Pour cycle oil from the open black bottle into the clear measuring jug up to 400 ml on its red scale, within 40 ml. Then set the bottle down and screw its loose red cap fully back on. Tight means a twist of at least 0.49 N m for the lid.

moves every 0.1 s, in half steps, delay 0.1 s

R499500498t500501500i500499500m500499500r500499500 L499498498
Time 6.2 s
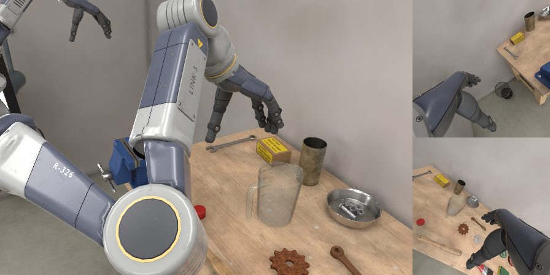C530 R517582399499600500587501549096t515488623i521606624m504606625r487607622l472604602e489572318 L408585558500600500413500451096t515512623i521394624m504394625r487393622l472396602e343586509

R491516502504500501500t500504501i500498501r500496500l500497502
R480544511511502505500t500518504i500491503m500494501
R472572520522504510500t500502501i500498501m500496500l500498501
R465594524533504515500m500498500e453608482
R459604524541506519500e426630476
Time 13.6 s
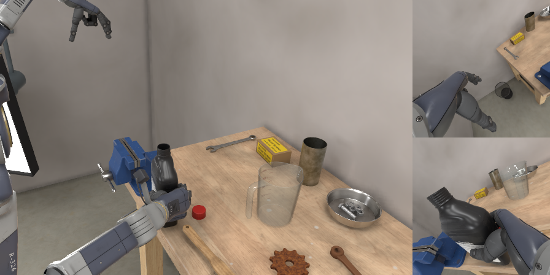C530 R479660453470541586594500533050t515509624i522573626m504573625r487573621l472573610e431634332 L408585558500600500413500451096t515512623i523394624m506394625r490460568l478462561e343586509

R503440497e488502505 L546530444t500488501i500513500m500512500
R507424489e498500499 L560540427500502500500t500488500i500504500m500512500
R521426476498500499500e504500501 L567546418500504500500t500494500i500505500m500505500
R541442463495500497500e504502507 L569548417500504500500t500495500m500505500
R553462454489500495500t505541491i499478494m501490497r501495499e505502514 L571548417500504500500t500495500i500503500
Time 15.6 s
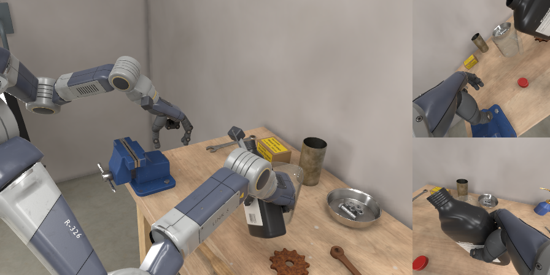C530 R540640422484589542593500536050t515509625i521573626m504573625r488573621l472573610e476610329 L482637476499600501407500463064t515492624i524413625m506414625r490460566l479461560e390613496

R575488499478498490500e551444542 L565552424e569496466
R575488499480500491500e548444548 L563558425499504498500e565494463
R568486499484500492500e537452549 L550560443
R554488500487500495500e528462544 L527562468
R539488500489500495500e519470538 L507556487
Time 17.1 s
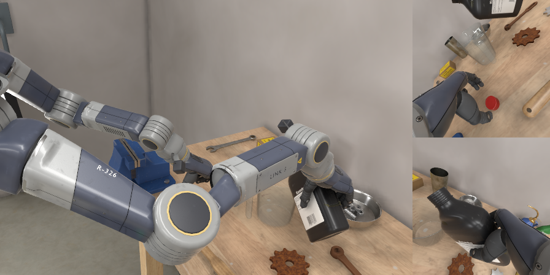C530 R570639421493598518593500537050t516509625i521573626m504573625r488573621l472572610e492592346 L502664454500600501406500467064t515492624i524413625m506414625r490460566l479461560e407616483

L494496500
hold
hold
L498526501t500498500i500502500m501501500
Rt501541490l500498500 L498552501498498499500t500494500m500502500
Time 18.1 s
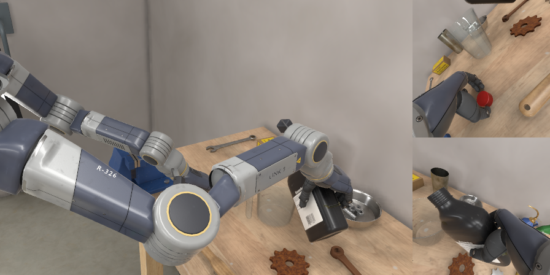C530 R569639421493598518593500537050t516509625i521573626m504573625r488573621l472571609e492592346 L502676454500600500406500466048t515483624i523420625m506420625r490460566l479461559e405619480

hold
Rt500542490m501489496
Lt500496500i500504500m500504500
Lt500495500i500505500m500505500
hold
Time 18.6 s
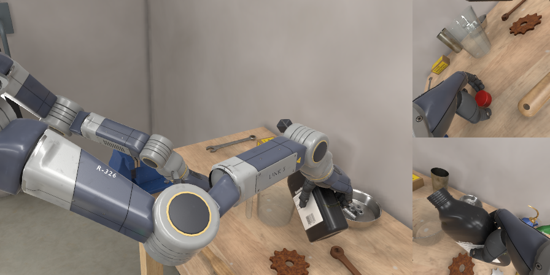C530 R569639421493598518593500537050t516508625i521573626m504573625r488573621l472572609e492592346 L502678454500600500406500466049t515485624i523421625m506421625r490460566l478461560e405620480

Lt500496500i500505500m500505500
Lt500496500i500505500m500505500
Li500505500
L496500501t500496500i500505500m500505500
Lt500501500i500505500m500499500
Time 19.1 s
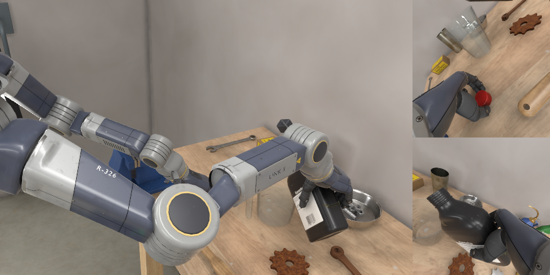C530 R569639421493598518593500537050t516508625i521573626m504573625r488573621l472572609e492592346 L502678454500600500406500466036t515480624i523429626m506429625r490460566l478461560e405620480

Lt500493499i500504499m500503499
L496500501t501478494i499510497m500509496r500500497l501500498
Lt503464488i498516495m500516494
Lt504462486i498517495m499517494r500500497l501500497
Lt504463486i498519494m499518493r500500497
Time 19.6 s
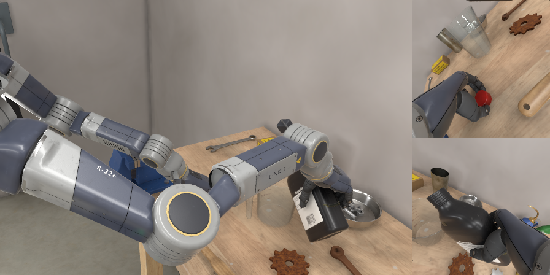C530 R569639421493598518593500537050t516508625i521573626m504573625r488573621l472572609e492592346 L502678454500600500406500466031t515477624i524431625m506431625r490460564l479461558e405620480

Rt500541490 Lr500500497l501500498
Li497519494r500500497l501500498
Lr500500497l500500498
hold
L496494501r500499497l500500498
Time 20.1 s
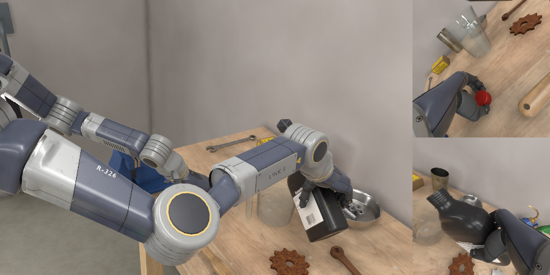C530 R569639421493598518593500537050t515508625i521573626m504573625r488573621l472572609e492592346 L502678454500600500406500466030t515477624i524431625m505431625r490460560l479461554e405620480

L496474501500494500500e511488507
L502452501500488500500
L524444502500482500500r499499499l500499499
L547446502500476500500
L555462502502476501500
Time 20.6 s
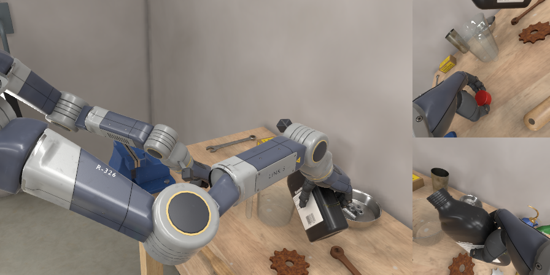C530 R569639421493598518593500537050t515508625i521573626m504573625r488573621l472572609e492592346 L506668454500600500410500456030t515477624i524431625m505431625r490459557l479460552e409617480

L551480501502482501500r500499499l500499499
L539490502500488500500
L526492503
L512494503501498498500
hold
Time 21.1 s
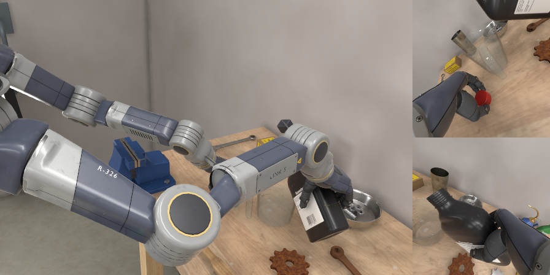C530 R569639421493598518593500537050t515508625i521573626m504573625r488573621l472572609e492592346 L518664455499600500417499445030t515477624i524431625m505431625r490458556l478459551e423609474

hold
hold
R499482496488498497500
R502474492477496494500
R502476494475498492500
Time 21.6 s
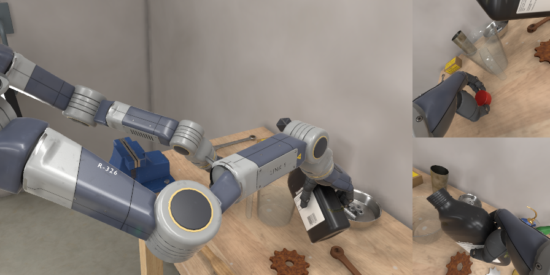C530 R570637420494599512592501538050t515508625i521573626m504573625r488573621l472572609e493591346 L518664455500600500417500444030t515477624i524431625m505431625r490458556l478459551e423609473

R499486496475500492500t503545488i499473492m500486497l500497500
R496490499476500490500
R496490499476500490500
R496488501476500490500
R494488500478500490500
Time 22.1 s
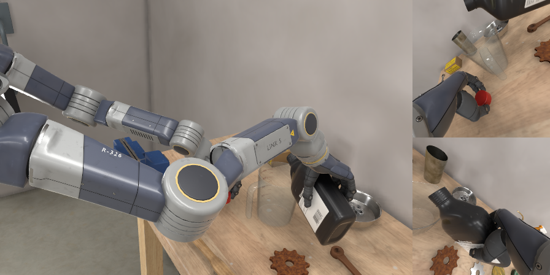C530 R571636418503599489592502538049t517509625i520573626m504573626r488572621l472570609e495585351 L518664455500600500417500444030t515477624i524431625m505431625r490458556l478459551e423609473

R494490500485500494500t502546488i501472492m501485496r500496499l501498500
hold
hold
Rt501547487i498471491m500485495
hold
